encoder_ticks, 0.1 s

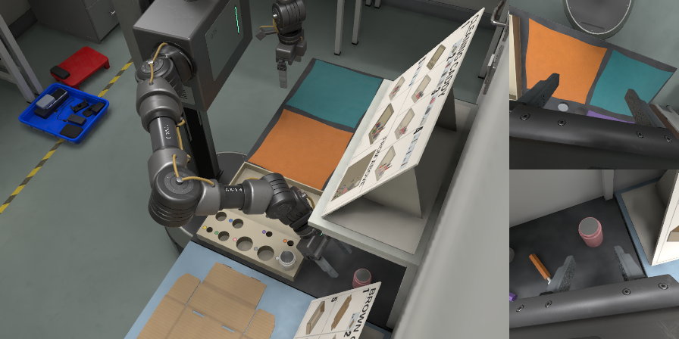R joints 98 59 -120 105 -38 -35 -45, 621 -438 70, 66 -11 -74, -17 -99 0, 65. L joints 119 5 -89 134 -72 22 -136, 314 40 215, 0 0 -100, 0 100 0, 110. Torso joints 683. Base. Camera 735 -1026 1253, -29 53 -80, 92 39 -8
3165,2723,685,3248,1611,1652,1535,65,3398,2100,1037,3573,1233,2303,495,110,683,0,0,2048

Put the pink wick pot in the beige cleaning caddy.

3122,2681,692,3148,1668,1688,1492,65,3398,2100,1037,3573,1234,2303,496,110,683,0,0,2048
